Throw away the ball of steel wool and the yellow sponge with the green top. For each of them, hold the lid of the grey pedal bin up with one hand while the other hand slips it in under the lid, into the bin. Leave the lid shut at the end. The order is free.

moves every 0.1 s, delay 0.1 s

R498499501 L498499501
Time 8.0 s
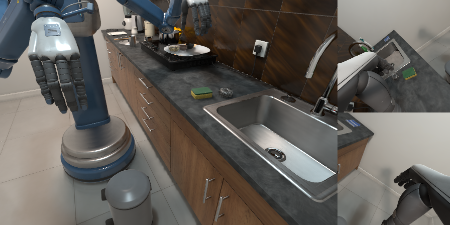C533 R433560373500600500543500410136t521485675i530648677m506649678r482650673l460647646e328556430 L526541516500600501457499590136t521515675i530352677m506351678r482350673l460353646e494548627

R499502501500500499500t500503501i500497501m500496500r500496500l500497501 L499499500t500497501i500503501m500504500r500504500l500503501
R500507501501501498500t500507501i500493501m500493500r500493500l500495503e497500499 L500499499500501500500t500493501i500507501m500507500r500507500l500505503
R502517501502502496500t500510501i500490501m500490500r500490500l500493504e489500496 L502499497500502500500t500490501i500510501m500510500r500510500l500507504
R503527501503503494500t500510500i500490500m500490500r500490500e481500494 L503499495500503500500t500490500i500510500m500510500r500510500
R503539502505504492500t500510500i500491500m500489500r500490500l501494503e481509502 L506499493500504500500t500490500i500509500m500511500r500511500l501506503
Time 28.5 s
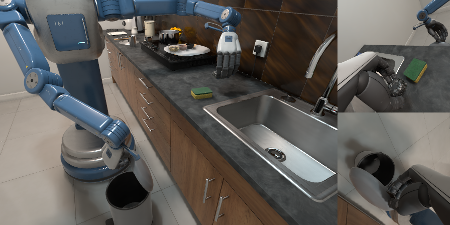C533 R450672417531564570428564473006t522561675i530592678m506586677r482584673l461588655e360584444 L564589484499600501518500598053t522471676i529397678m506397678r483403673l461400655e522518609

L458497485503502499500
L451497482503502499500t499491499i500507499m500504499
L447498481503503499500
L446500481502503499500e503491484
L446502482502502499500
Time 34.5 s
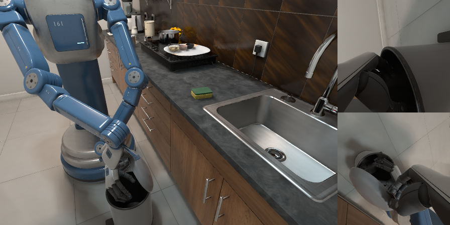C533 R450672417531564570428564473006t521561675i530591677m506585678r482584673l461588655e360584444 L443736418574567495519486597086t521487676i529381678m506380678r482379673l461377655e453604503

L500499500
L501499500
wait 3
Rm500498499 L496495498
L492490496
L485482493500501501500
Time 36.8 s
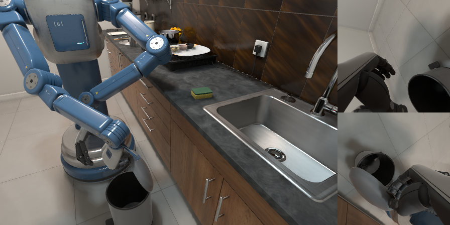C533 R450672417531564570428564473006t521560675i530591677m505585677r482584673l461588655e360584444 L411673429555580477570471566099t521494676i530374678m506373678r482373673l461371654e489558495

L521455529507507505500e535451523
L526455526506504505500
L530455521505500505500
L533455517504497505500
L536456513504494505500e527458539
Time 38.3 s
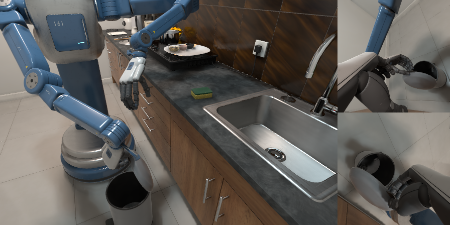C533 R450672417531564570428564473006t521560675i530591677m505585677r482584673l461588655e360584444 L466609453529596494557488582100t521494676i529373678m506373678r482372673l461370654e526508564

L552473508499482505500e500502541
L553476510499482505500e498505537
L553478511499481504500e498506535
L554481511500481504500e498508531
L554482512499481504500e497508528
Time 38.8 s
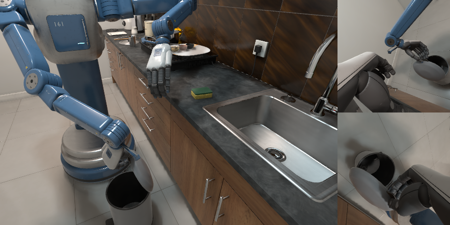C533 R450672417531564570428564473006t521560675i530591677m505585677r482584673l461588655e360585444 L493596458520598500528494596100t521494676i529373678m506373678r482372673l461370654e526510588

L555484513499481504500e496506525
L555485515499481504500
L554487515499481504500
L553489515499482504500
Rt500503499 L547492514499484503500
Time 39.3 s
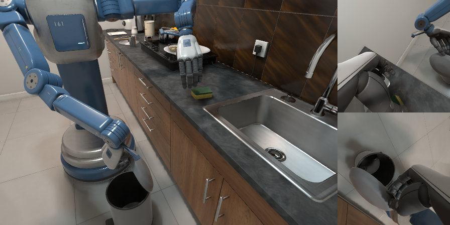C533 R450672417531564570428564473006t521560675i530591677m505585677r482584673l461588655e360585444 L524588466508600503491497600100t521494676i529373678m506373678r482372673l461370654e523516605

L539493513499486502500
L526495510500490501500
L515496506500494500500
L506498502
hold
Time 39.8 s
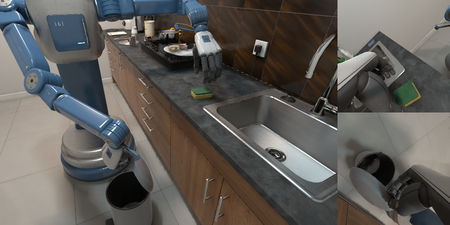C533 R450672417531564570428564473006t521560675i530591677m505585677r482584673l461588655e360585444 L540586471503600503472498596100t521494676i529373678m506373678r482372673l461370654e522517609

L499499500
hold
Lt500497500i500501500m500502500r500502500l500505501
L498502501t500494500i500505500m500505500r500505500l500508501
L498507501t500494500l500506501
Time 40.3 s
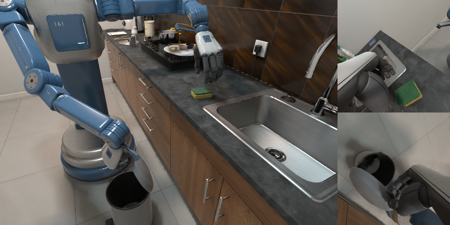C533 R450672417531564570428564473006t521560675i530591677m505585677r482584673l461588655e360585444 L540586471504600503472498596098t521493676i529374678m506374678r483373673l461373655e522517609

L498515501t500494500i500505500m500505500r500505500
L497522500t500498500i500501500m500501500
L497527500501500500500t500494500i500503500m500502500
L498527500t500500501i501500500m499500500r500501500
L498526500t500496500i500502500m500502500e502498491
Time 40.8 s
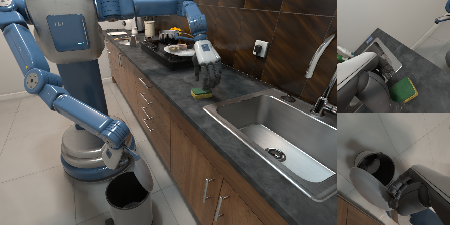C533 R450672417531564570428564473006t521560675i530591677m505585677r482584673l461588655e360585444 L540599471504600505472496596084t521485677i530380678m506379678r483379673l461377655e522518607

L498523501t500499500r500502500l500501500
L499516501t500495500i500505500m500505500r500505500l500505500
L499510501t500493500i500508500m500508500r500508500l500508500
L499504500t500490500i500510500m500510500r500510500l500510500
Lt500490500i500511500m500511500r500510500l500510500
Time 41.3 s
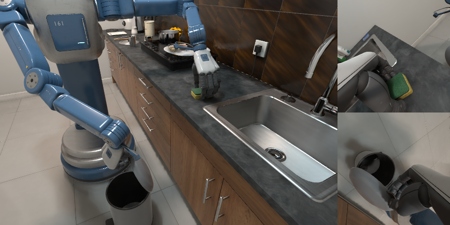C533 R450672417531564570428564473006t521560675i530591677m505585677r482584673l461588655e360584444 L539608471504600504472497596068t521477677i530389678m506388678r483388673l461386655e523518606

Lt500490500i500511500m500511500r500511500l500510500
Lt500501500i500501500m500501500r500505500l500505500
Lt500496499i500503499m500501499r500505500l500504500
Lt500491498i500505499m500503499r500505500l500504500
Lt500487498i500507499
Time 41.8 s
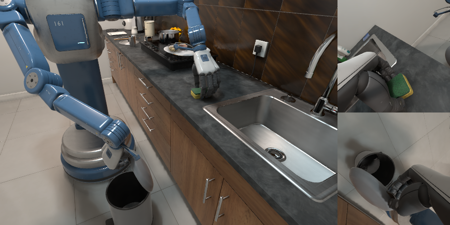C533 R450672417531564570428564473006t521560675i530591677m505585677r482584673l461588655e360584444 L539608471504600504472497596058t522473677i530395678m506394678r483397673l461396655e523518606

hold
Li500505500m500503500
Lt500492499r500502500l500501500
Li500505499r500503500l500502500
L498497501t500492499i500505499m500503499r500504500
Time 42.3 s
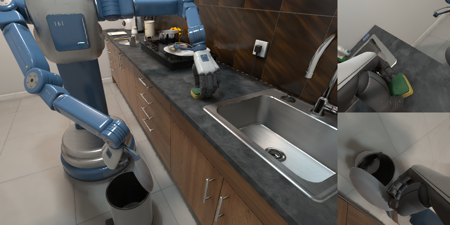C533 R450672417531564570428564473006t521560675i530591677m505585677r482584673l461588655e360584444 L539608471504600504472497596047t522467676i530399678m506398678r482401673l461399655e523518606

L498493501t500492499i500506499m500504499l500502500
L499488501
L499478500t500492499
L499470500t500492499m500503500r500503499l500502500
L498465500500501500500i500505500
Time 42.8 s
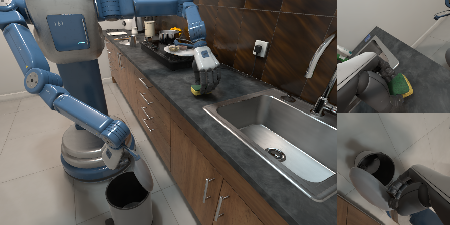C533 R450672417531564570428564473006t521560675i530591677m505585677r482584673l461588655e360584444 L540602471504600504472497596044t522466676i530401678m505400677r482403673l461401655e522518607

L498467501t500491499m500503500
L498475501i500505499m500503499r500503500l500501500
L499484500t499493499r500504500l500502500
L499492500t499495499i500504499m500503500
Lt499497499i500503500l500502500
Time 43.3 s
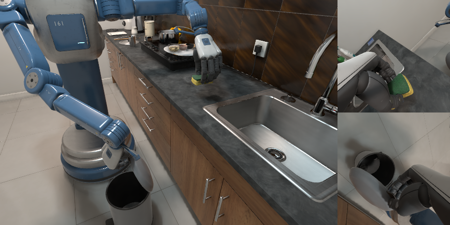C533 R450672417531564570428564473006t521560675i530591677m505585677r482584673l461588655e360584444 L539589471504600504473497596042t522465677i530403678m505402677r482405673l461404655e522518609

Li500502500m500502500
Lt499497500
hold
Lt499496500i500502500m500501500
L498499501
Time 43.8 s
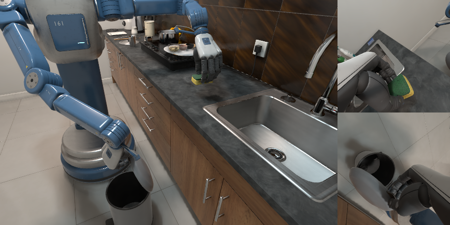C533 R450672417531564570428564473006t521560675i530591677m505585677r482584673l461588655e360584444 L540589471504600504473497596046t522470677i530402678m505402678r482406673l461405655e522517609

Lr500503499
L498498501l500501500
hold
Rt501503500 Lr500502500
hold
L496499499500500499500
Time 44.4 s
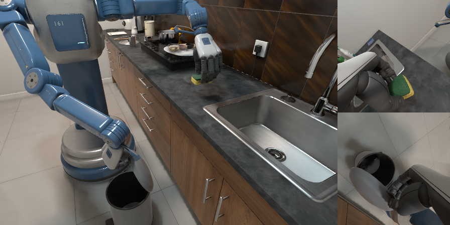C533 R450672417531564570428564473006t521561676i530591677m505585677r482584673l461588655e360584444 L539589471504600504473497596047t522470678i530401679m505402678r482407673l461406655e522517609

L491499497501501498500
L481499494502504496500
Rt500503499 L469500491503507493500
L457502487505509490500e506488474
L449505485506510488500e507483464
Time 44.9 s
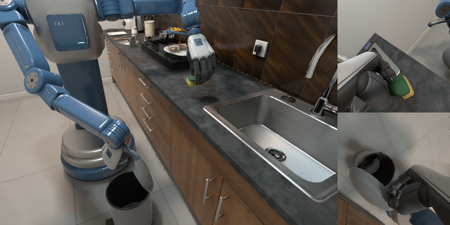C533 R450672417531564570428564473006t522561676i530591677m505585677r482584673l461588655e360584444 L530590468512599507480496598047t522470678i530401679m505402678r482407673l461406655e523516605

L444506484506512487500
L442510485507512487500
L442513487507512488500
L442516488507513488500
L442518491506513488500e498487437
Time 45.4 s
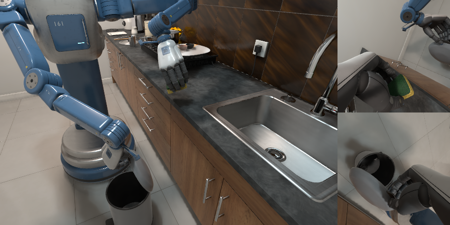C533 R450672417531564570428564473006t521561676i530591677m505585677r482584673l461588655e360584444 L503595461537592514498486599047t522470678i530401679m505402678r482407673l461406655e526509583

L443521492506512488500
L444523494506511488500
L445527496506511488500e485500423
L447529498506511488500e479503421
L449531500506510488500
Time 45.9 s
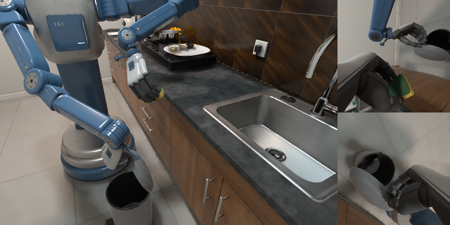C533 R450672417531564570428564473006t521561676i530591677m505585677r482584673l461588655e360584444 L475607457560579513515473595047t522470678i530401679m505402678r482407673l461406655e523504547

L450534501506510489500
L452537502505509489500e464524427
L455538503504509490500e460528433
L457540504504508491500e458533440
L459542505504507491500
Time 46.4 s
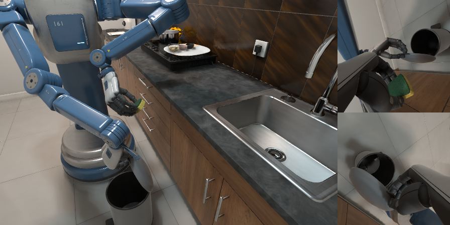C533 R450672417531564570428564473006t521561676i530591677m505585677r482584673l461588655e360583444 L450628457578562508523459588047t522470678i530401679m505402678r482407673l461406655e502517501

L461544505504506491500
L462544503503505492500e454544460
L464545502502505494500e453543467
L467547501501504495500
Rt500504498 L470547498500502495500
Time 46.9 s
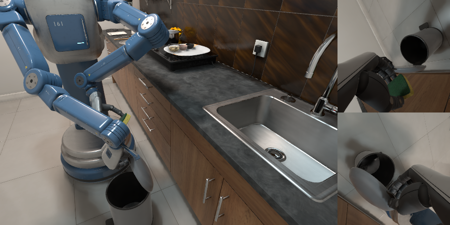C533 R449672417531564570428564473006t521561676i530591677m505585677r482584673l461588655e360584444 L433649457587550504524451584047t522470678i530401679m505402678r482407673l461406655e481536482

Rt500503499 L473548494499500496500e460545487
L475549489498498498500e463544493
Rt500503499 L480548483496496501500e479553509
L485547479495494502500e492564525
L493547475493492504500e497567535
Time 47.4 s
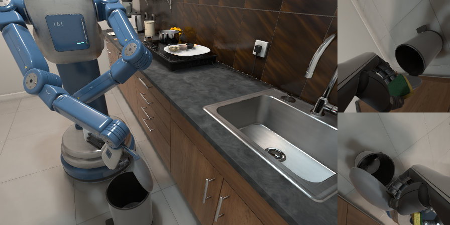C533 R449672417531564570428564473006t521561676i530591677m505585677r482584673l461588655e360584444 L419677450589545508516453587047t522470678i530401679m505402678r482407673l461406655e460570480

L500546471491491505500e496561536
L507544468490489506500e492544527
L512542466489488507500
L517540465488488508500
L521540467488488509500
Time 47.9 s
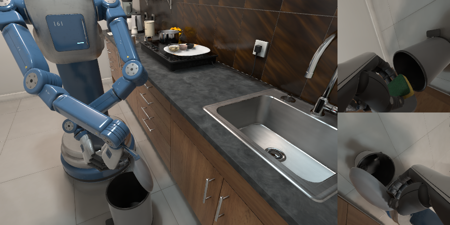C533 R450672417531564570428564473006t521561676i530591677m505585677r482584673l461588655e360584444 L420700436582553519500466594047t522470678i530401679m505402678r482407673l461406655e454590490

L525539469488488509500e489516508
L528538473488489508500e487515506
L528536477489491506500
L526532483491493506500
L525530487492494505500
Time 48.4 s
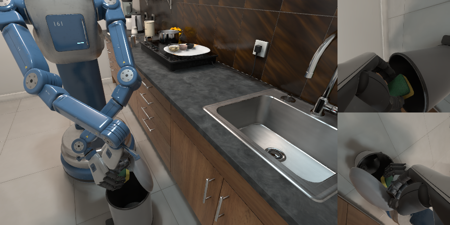C533 R450672417531564570428564473006t521561676i530591677m505585677r482584673l461588655e360584444 L431722422570566526482481596047t522470678i530401679m505402678r482407673l461406655e445600494

L525530490493495504500
L524529493494496503500
L523528495495497502500
L518524498496498501500t500496499i500501499m500500499r500499500l500498500e473516510
L513516500t500503499i500493500m500492500r500490500l500488501e479513509
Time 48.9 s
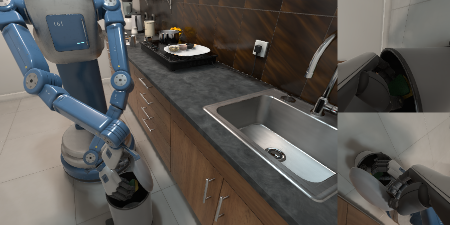C533 R450672417531564570428564473006t521561676i530591677m505585677r482584673l461588655e360584444 L442739418564571528473487595048t522470678i530401679m505402678r482406673l461406655e431609499

L508509502t500511499i500485500m500484500r500482500l500480500e488508506
L505502500t499512500i500484500m501484500r501486500l501482499
Lt500511499i500488499m501489499r501484499l501485499
Lt500505500i500495500r500491499
Rm501499500 Li500499500m500499500l500496500
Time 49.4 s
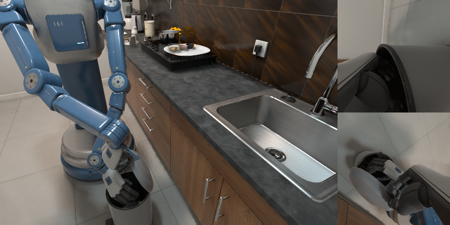C533 R450672417531564570428564473006t521561676i530591677m505585677r482584673l461588655e360584444 L444742418564572527473489596080t521484677i530383678m506383678r483384673l461381655e429610501

L501498501
hold
hold
hold
hold
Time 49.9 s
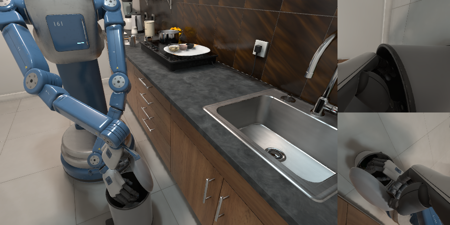C533 R450672417531564570428564473006t521561676i530591677m506586678r482584673l461588655e360584444 L445742418564572526473489596081t521485677i530382678m506383678r482382672l461379655e429610501

hold
L501498501
hold
hold
hold
L498494500
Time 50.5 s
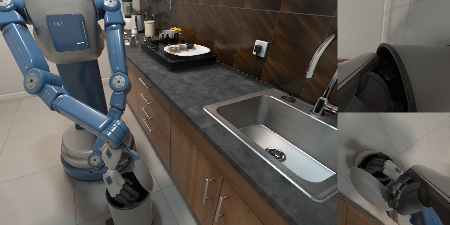C533 R450672417531564570428564473006t521561676i530591677m506586678r482584673l461588655e360584444 L445742418564572526473489596081t521485677i530382678m506383678r482382672l461379655e430610501

L496489500501500500500e506500502
L491481500e514500504
L486474501501502499500e518498503
L482469503503504498500
L479467507504505497500
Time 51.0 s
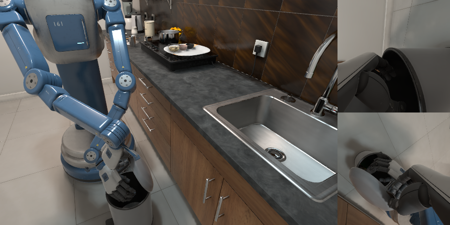C533 R450672417531564570428564473006t521561676i530591677m506586678r482584673l461588655e360584444 L440733418565571525476488596081t521485677i530382678m506383678r482382672l461379655e437610502

L475464512506506496500
L473460516507508495500e518490496
L473459519509510495500e517488494
L474460523510511494500t500501500i500499500m500498500r500499500l500498500e515488495
L477460526511512493500t500505500i500495500m500495500r500495500l500496500e513489495
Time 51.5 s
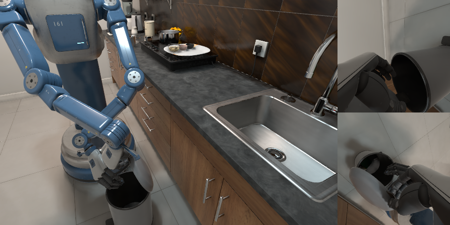C533 R450672417531564570428564473006t521561676i530591677m506586678r482584673l461588655e360584444 L428713426574564521490479597081t521485677i530382678m506383678r482382672l461379655e450605503

Rm500498499 L478461530511512492500t500508500i500492500m500491500r500492500l501497500e513489494
L483461531511512492500t500510500i500490500m500490500r500490500l500491498e514487494
R498499501i500499500 L486460532511512492500t500511500i500490500m500489500r500489500l499489497e514486494
R495501500500501499500t500501500m500499500 L493458532511511492500t500511500i500489500m500489500r500489500l499489496e516484495
R489504498500502497500t500499500i500501500m500501500e485506493 L497458532510510493500t500511500i500489500m500489500r500489500l500491496e519483496
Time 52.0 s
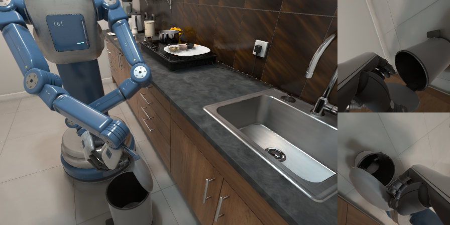C533 R449672417531564570428564473006t521560676i530591678m506585678r482584673l461588655e359585444 L419690443586550510512462592111t521500677i530367678m506367678r482366673l461366652e463596501

R479510494500502494500r500501500l500501500e466514486 L502457529509508495500t500511500i500489500m500490500r500490500l500491496e522481497
R469517491500503492500t500499500i500502500m500502500r500502500l500502500e451519483 L507455525508507496500t500510499i500494500m500490500r500490500l500491495e524479498
R461525488500504490500t500499500m500502500l500502500e441526487 L512454521506505497500t500508498i500493499m500491500r500491500l499493496e527477501
R457530487500505487500t500497500i500503500m500504500r500504500l500504500e439530495 L516455517505503499500e528476503
R457536488500505486500t501489500i500507500m500508500r500507500l500507500e442530503 L517461512504501500500e525478504
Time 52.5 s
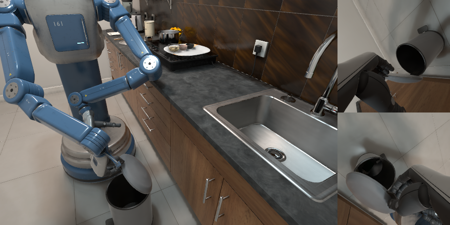C533 R436680412542561568436572475011t521558676i530593678m506588678r482586673l461589655e339593437 L423668454588547502522453585136t521514676i530353678m506352678r482351673l461358648e475586501

R459539488499506487500t501481500i500508500m500510500r500508500l500507500 L515468507502500500500e520481504
R462543489499506487500t500485500m500505500r500505500 L511478505501499500500
R464545489499506487500i500502500m499500500 L507486503
R468545491498505488500t500498501i500499501m500497501 L503493501
R472542492498505489500i500498501
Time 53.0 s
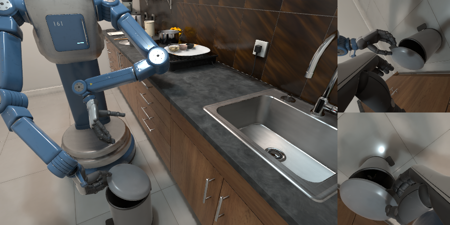C533 R418702406561548563453586480036t521540676i530601678m506595678r482594673l460597655e313607441 L429656457588548503524451584136t521515675i530353678m506351678r482350673l461357648e485578504

R479535495498505491500i500497500m500498500
R485528497498504494500i500497500
R491519498498503496500i500497500
R494514499499502498500i500497500m500498499
R496511499499502498500
